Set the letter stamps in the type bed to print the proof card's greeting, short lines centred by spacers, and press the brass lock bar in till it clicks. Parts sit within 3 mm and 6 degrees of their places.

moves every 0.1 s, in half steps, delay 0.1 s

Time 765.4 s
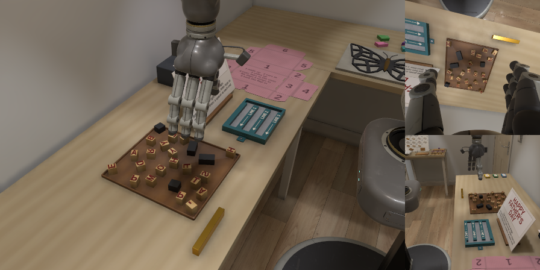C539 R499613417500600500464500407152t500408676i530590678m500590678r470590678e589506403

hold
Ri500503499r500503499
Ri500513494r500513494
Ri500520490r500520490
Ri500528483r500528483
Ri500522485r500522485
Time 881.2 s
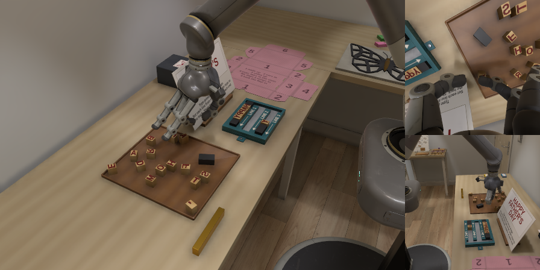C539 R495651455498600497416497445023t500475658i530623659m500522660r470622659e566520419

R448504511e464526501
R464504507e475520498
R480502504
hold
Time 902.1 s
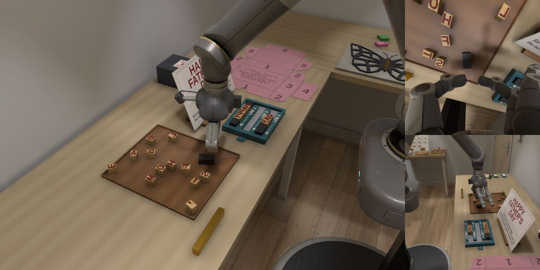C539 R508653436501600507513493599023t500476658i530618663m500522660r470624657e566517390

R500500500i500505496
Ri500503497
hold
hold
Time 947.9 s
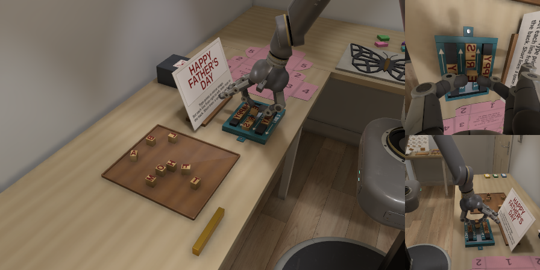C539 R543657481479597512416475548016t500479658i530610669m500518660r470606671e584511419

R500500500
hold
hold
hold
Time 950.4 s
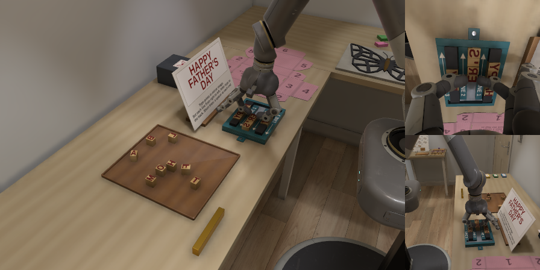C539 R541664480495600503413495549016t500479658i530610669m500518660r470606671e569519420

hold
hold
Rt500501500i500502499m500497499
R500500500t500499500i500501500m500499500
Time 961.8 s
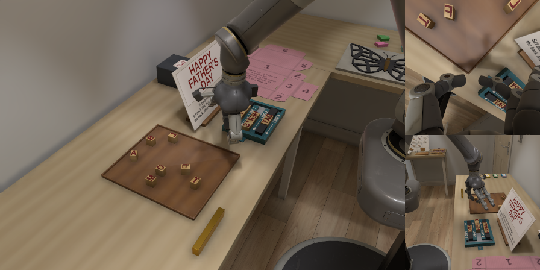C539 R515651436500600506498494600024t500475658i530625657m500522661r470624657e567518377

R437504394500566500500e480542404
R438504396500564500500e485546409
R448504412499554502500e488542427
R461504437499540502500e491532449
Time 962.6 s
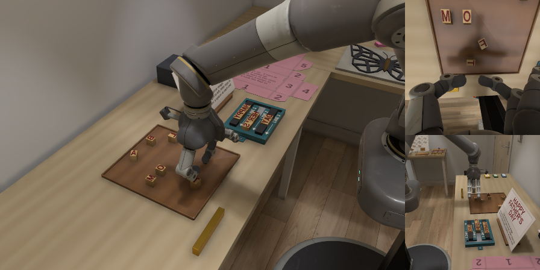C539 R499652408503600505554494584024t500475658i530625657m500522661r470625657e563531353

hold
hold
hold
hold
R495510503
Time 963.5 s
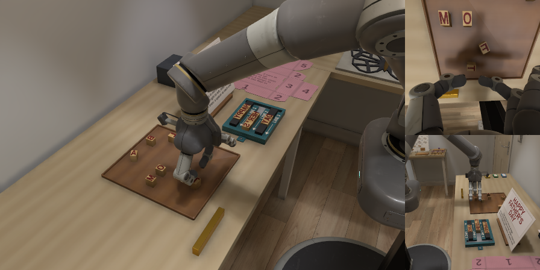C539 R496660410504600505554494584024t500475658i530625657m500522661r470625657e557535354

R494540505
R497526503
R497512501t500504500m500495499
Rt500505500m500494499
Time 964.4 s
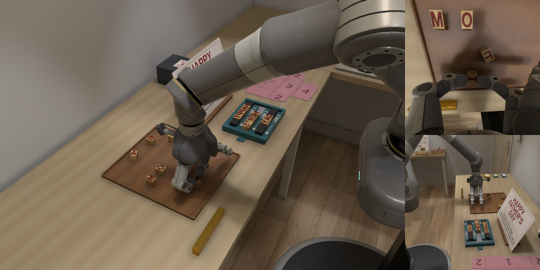C539 R495666411503600505554494584017t500478658i530625657m500518661r470624657e553539355

Rt500503499i500493506m500495498r500493506
Rt500503499i500492506r500494504
R500498500r500495504
R500486500i500496503r500494505
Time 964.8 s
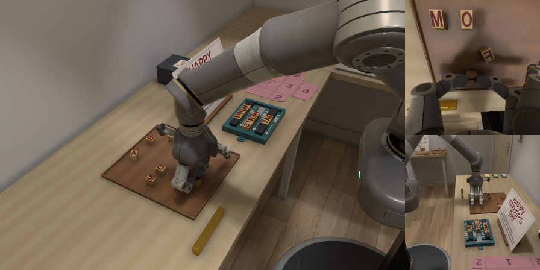C539 R495666411503600505554494584017t500478658i530617664m500518660r470617663e553539355

R500468500i500495504
R502448501502498501500i500495503r500494504
R505438506502496501500i500498501r500494504
R512446521501488498500
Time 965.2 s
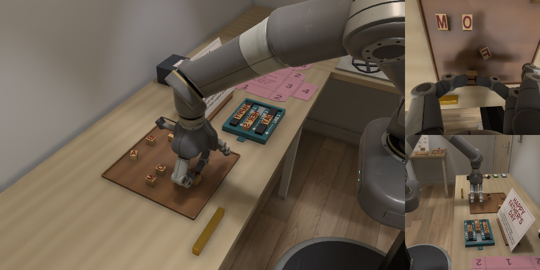C539 R496657411503600506553494585016t500478658i530609669m500518660r470609668e559533355

R527462540501478498500i500498501r500497502
R544480566505462497500
R559492586507448498500
R565498598507440498500i500497501
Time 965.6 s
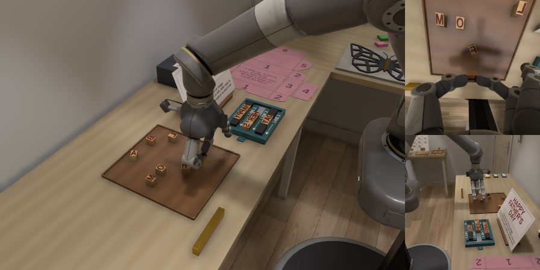C539 R501650419502600508537492593016t500478658i530608669m500518660r470606671e562527361

R568500603507438498500
R570500602509438499500
R569500600508440501500
R563498593508444501500
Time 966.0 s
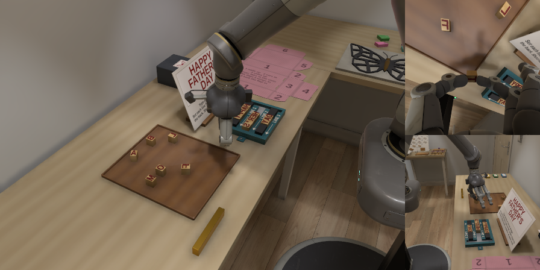C539 R516650442498599514490486599016t500478658i530605671m500518660r470606671e568517378

R558498588508448501500e533478569
R553500578506454502500e527484559
R549504570506458502500e517492552
R547506570506460502500e510496547
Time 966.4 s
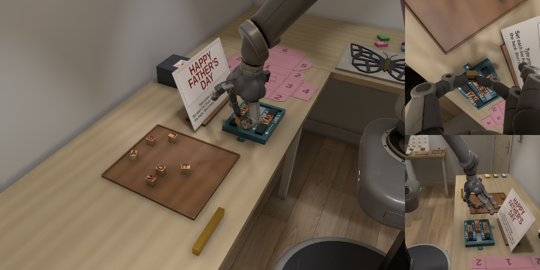C539 R529650461491598516453481586016t500478658i530605671m500518660r470606671e576511394

R545508565503462503500e506500546
R543510564503462503500e503502549
R541512561503462503500e501506551
R538514558503464503500e498508552
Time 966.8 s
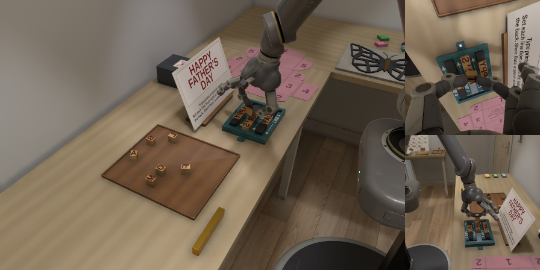C539 R539652476484598515430478568016t500478658i530605671m500518660r470606671e577511405

R536518553503470503500e501510555
R529518541503476503500e505508550
R516514522501486503500e506504533
R504510508e505502518
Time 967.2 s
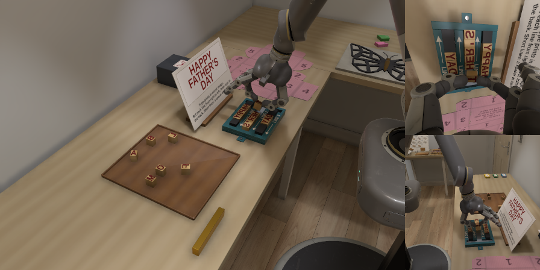C539 R547656488478597512416475548016t500478658i530605671m500518660r470606671e578513419

Re505500506
hold
hold
hold
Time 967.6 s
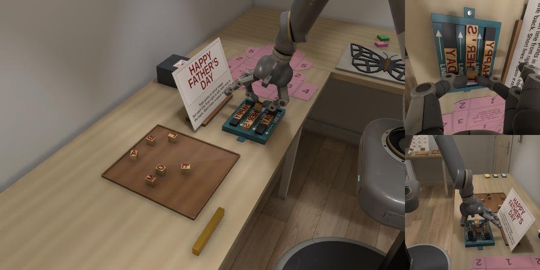C539 R547657488478597512416475547016t500478658i530605671m500518660r470606671e578514420

hold
R501506498
R501514496
R501518498
R501516498
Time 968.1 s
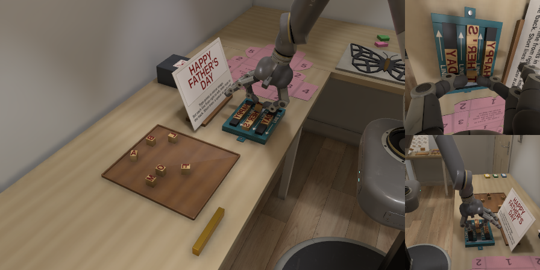C539 R547659488478597512416475547016t500478658i530605671m500518660r470606671e578514420

R501512498
R500508500
R503504499501500498500
R503500499499500497500
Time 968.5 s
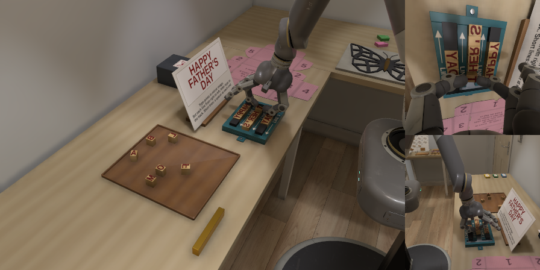C539 R547662488478597512416475547016t500478658i530605671m500518660r470606671e577515422

R501500498495500494500
R497502501495500490500
R495506503493500487500
R496506501493500487500
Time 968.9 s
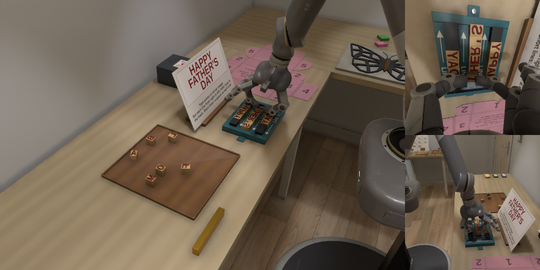C539 R547662488482598510415480548016t500478658i530605671m500518660r470606671e573517421

R496506501493500487500
R494506500493500487500
R494508498495500490500
R496506499496500492500
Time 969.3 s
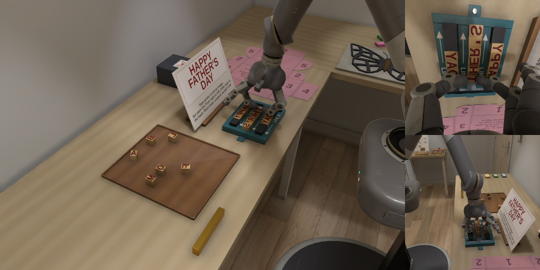C539 R546664488493600504413492549016t500478658i530605671m500518660r470606671e564522420

hold
R498504499
R498502499500500500500
hold
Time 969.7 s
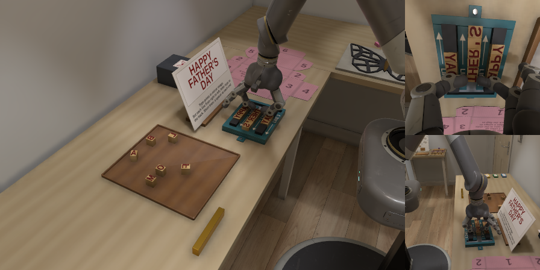C539 R546664488495600503413495549016t500478658i530605671m500518660r470606671e563523419

hold
R500502500
Rt500502500m500496498
Rt500501500m500499499
R500500500t500499500m500501500
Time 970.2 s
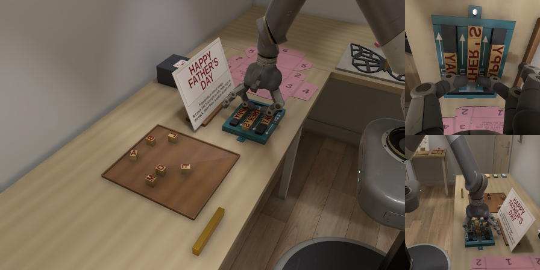C539 R546664487496600503413495549016t500479658i530605671m500518661r470606671e562523419

Rt500497500m500502500
R500496500t500496500m500503500
R500482500m500503500
R501462498t500499500i500505497m500503500r500504497
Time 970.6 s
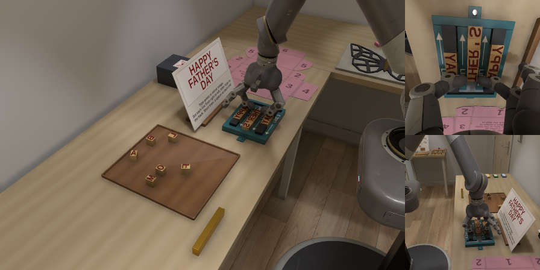C539 R546663487496600503413495549021t500476657i530605671m500520661r470606671e563523419

R502440492i500511493r500511492
R502426480i500512492r500514490
R502434454i500511493r500512492e547460446
R500452429i500508494r500508494e548462440
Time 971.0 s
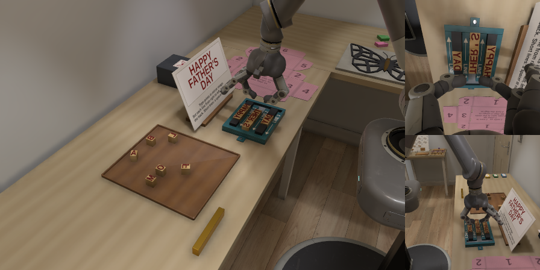C539 R546650484495600503413494549024t500476657i530616664m500523661r470617663e570516413

R488476412i500506495m500499500r500505496e547470444
R477492407i500503497e539480451
R466500409r500502498e524488457
R451500415
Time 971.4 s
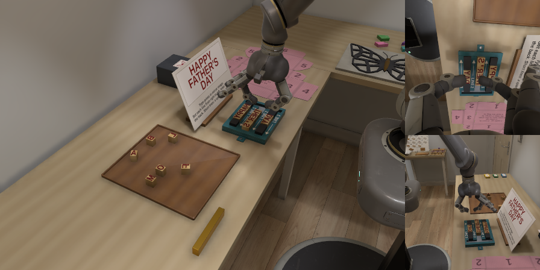C539 R543645465495600503413494549023t500476657i530620661m500522661r470624657e581509400

R438500424i500505496
R425500432
R408500439498504499500i500504496
R395500448498514499500
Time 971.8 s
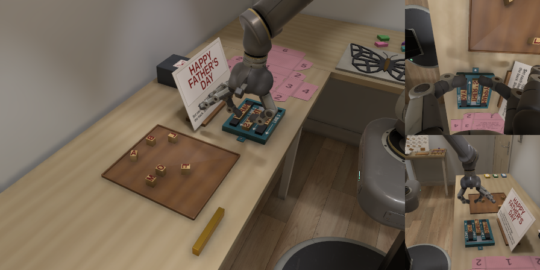C539 R528645449496600504413495549023t500476657i530624658m500522661r470624657e580509392

R382500456499534502500i500501499e428544450
R371502463499554502500e416558442
R364504472499566502500e408574446
R361508481499570502500e407586456
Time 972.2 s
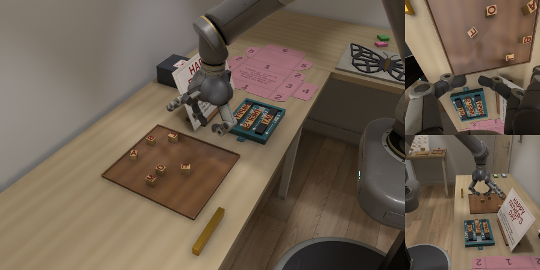C539 R497645439498600505438495578023t500476657i530625657m500522661r470624657e559523378

R361512489501568504500e409594469
R363514496501564504500e412600485
R370516501501560504500
R387520504499550502500
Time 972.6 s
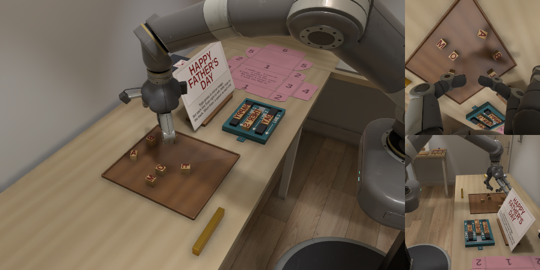C539 R467648436500600506484494598023t500476657i530625657m500522661r470625657e540546374

R413522504499536502500
R452516506501520504500
R483510507
hold
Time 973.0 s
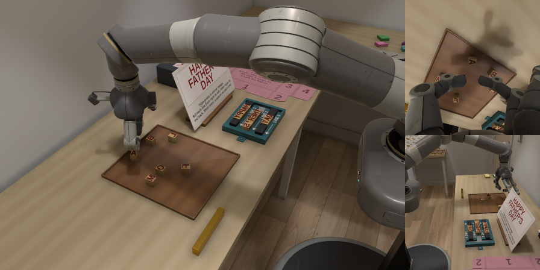C539 R455652436501600506501494600023t500476657i530625657m500522661r470625657e533557377

R501500504499500502500
hold
hold
hold
hold
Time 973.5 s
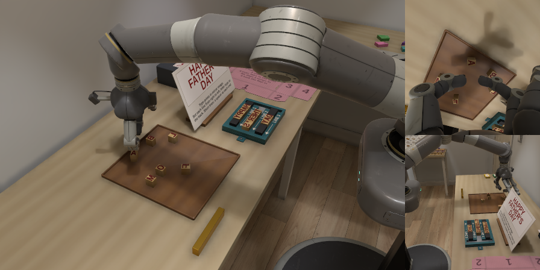C539 R455652437500600506501494600023t500476657i530625657m500522661r470625657e532557378

R499500502
R496510501
R491522501
R485536501
R483546501500502500500
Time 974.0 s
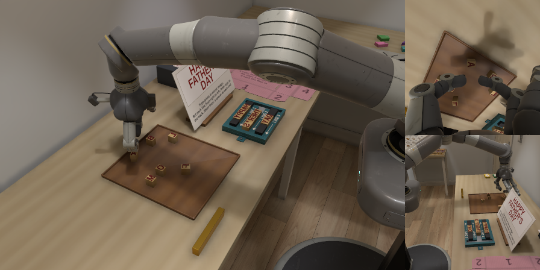C539 R454654437500600506501494600023t500476657i530625657m500522661r470625657e532559378

R487546500
R493542502
R496526501
R496512499t500504501m500495500
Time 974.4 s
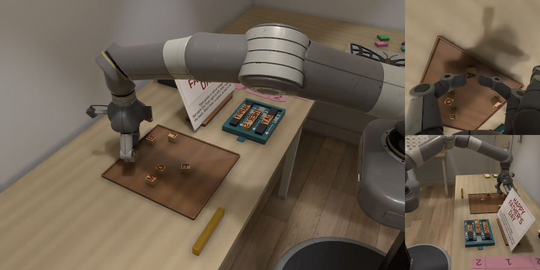C539 R451665437500600506502494600023t500476657i530625657m500522661r470625657e528566380

R500502500t500505501
Rm500494499
R502500501t500499500m500498500
Rt500500499i500498502m500496498r500498502
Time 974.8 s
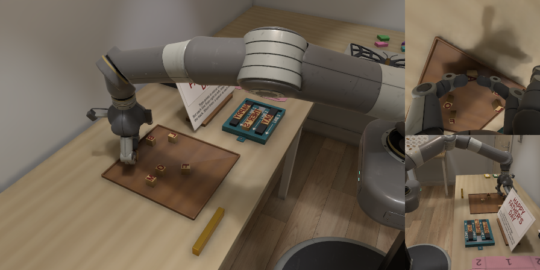C539 R451666437500600506502494600017t500479659i530625657m500518661r470625657e528566380

Rt500501498i500493506m500495497r500493506
Rt500503499i500493506r500493506
Ri500492506m500496498r500492506
Rt500503499i500492506r500492506
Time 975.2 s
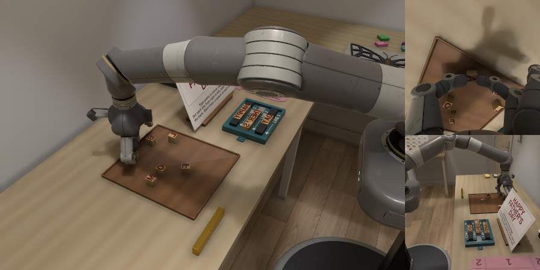C539 R451666437500600506502494600016t500478658i530618663m500518660r470618663e528566380

R500498500i500492506r500492506
R500486500i500492505r500492505
R500468500
R502442501e510476495
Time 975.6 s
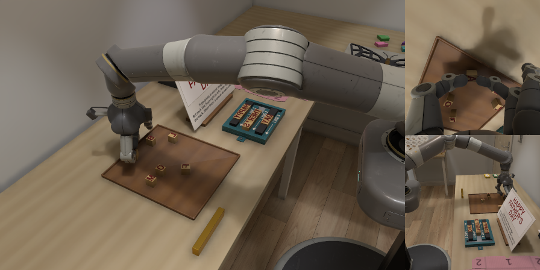C539 R451662437500600506502494600016t500478658i530608669m500518660r470608670e529564380

R511424499500496500500i500497502r500498501
R540412500503486499500
R571412500504474499500
R599428500506462500500
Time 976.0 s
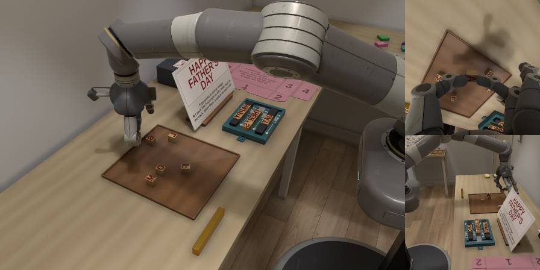C539 R459644437498600508491492599016t500478658i530605671m500518660r470606670e537549376

R615448503508454501500e586400460
R622462505508452501500e591408464
R625476510510448501500
R624490514510446501500
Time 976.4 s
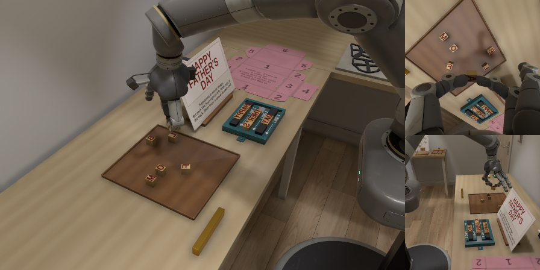C539 R485635439492599513456485589016t500478658i530605671m500518660r470606670e558527370

R620498517508446501500
R613500521508448502500
R607500526507448504500
R609500535507456504500
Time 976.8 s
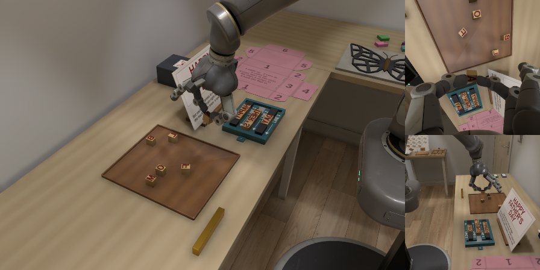C539 R510635443482598514425478563016t500478658i530605671m500518660r470606670e582510381

R612500544506464502500
R607500553502478501500
R596500560500492500500
R583502568
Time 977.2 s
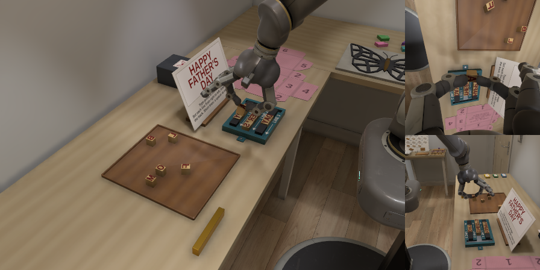C539 R533635454477597512416474547016t500478658i530605671m500518660r470606670e603503397

R571502575
R554510574e453508496
R537522568e415516490
R525528567e405524503
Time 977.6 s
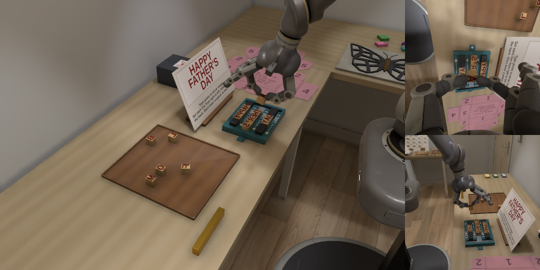C539 R545637468478597512416475548016t500478658i530605671m500518660r470606670e601503399

R522536570e397534520
R516544574e389544532
R511552571e394552544
R506556561e420548554
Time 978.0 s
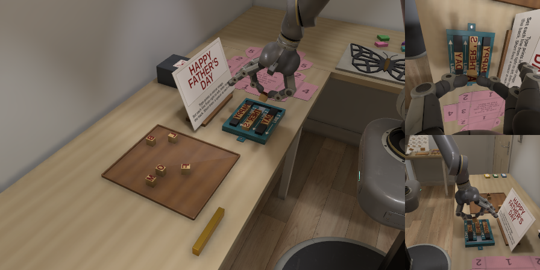C539 R549646484479597512416476548016t500478658i530605671m500518660r470606670e578510402

R502554547e458534560
R500540525
R500524506
R499510497
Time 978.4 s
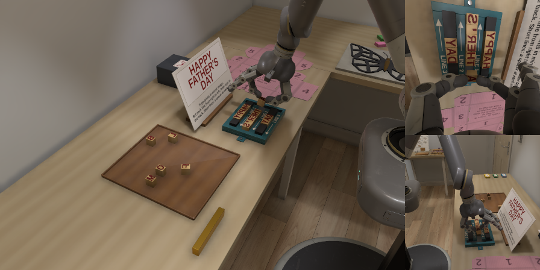C539 R550657492479597512416476548016t500478658i530605671m500518660r470606670e566519415

hold
hold
R500498500
hold
hold
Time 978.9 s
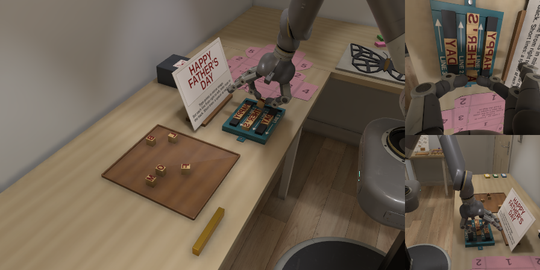C539 R549657492478597512416475548016t500478658i530605671m500518660r470606670e566519415

R500506500
R498514499499498497500
R498518499
R500516500
R503510499
